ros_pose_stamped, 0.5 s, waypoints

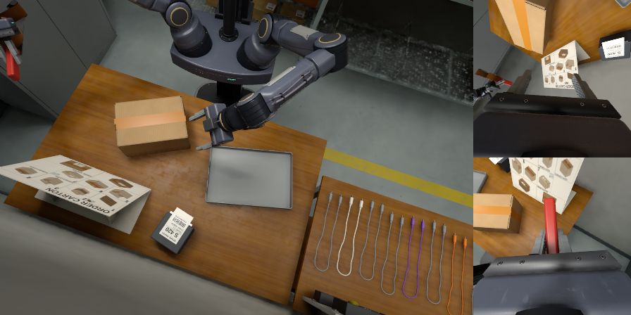R 454 -633 1147, 56 32 -76, 50 -87 0, 22. L 571 23 1160, 13 -68 -72, 86 44 -26, 84. Base. Camera 894 166 1937, -33 -1 -94, -20 98 6
right_pose: {position: {x: 0.4543, y: -0.6330, z: 1.1465}, orientation: {x: -0.907, y: -0.241, z: -0.333, w: 0.090}}
right_gripper: {position: 0.0218}
left_pose: {position: {x: 0.5710, y: 0.0232, z: 1.1597}, orientation: {x: 0.445, y: 0.813, z: -0.290, w: 0.239}}
left_gripper: {position: 0.0841}
base: {forward: 0.0000, left: 0.0000, turn_left: 0.000}

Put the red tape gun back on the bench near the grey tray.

right_pose: {position: {x: 0.4530, y: -0.6333, z: 1.1472}, orientation: {x: -0.910, y: -0.242, z: -0.324, w: 0.086}}
right_gripper: {position: 0.0000}
left_pose: {position: {x: 0.5704, y: 0.0230, z: 1.1601}, orientation: {x: 0.445, y: 0.812, z: -0.290, w: 0.240}}
base: {forward: 0.0330, left: 0.0330, turn_left: 0.236}
